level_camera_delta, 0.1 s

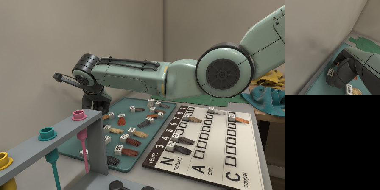R -205 316 672, -29 96 7, 23 0 97, 23, tips 19 27 148, 20 85 150, 8 52 90, -14 48 79. Base. Camera 1149, -1 32 95, 100 3 0

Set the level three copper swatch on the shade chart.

R500506500500500500494t500506500i500495500m500500500r500500500 B500500500
